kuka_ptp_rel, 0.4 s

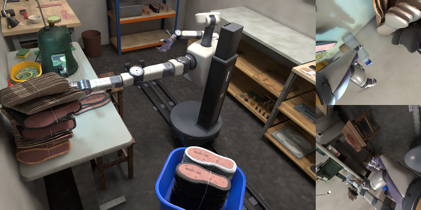R joints 72 52 -78 105 -42 40 -72, 518 -25 743, -3 95 31, 11 31 -94, 47, tips 15 16 124, 21 78 125, 4 78 125, -13 78 122, -28 80 110. L joints 87 74 -80 8 -79 -13 -19, 347 1046 923, 23 61 76, -24 -72 65, 96, tips 14 -7 124, 27 -143 96, 4 -157 97, -13 -55 121, -27 -57 109. Torso joints 345. Base. Camera -762 1407 1706, 50 -57 -65, -72 -69 6

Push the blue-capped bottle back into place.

R: PTP_REL {A1 -0.30, A2 -0.04, A3 -0.03, A4 -0.09, A5 0.00, A6 -0.07, A7 -0.32}
R: GRIP(46.7)
L: PTP_REL {A1 -0.15, A2 -0.57, A3 -1.30, A4 -0.81, A5 -2.02, A6 -0.14, A7 3.45}
L: SET_middle({middle_x 2.4, middle_y -0.3, middle_z -1.1})
SET_torso({t1 2.4})
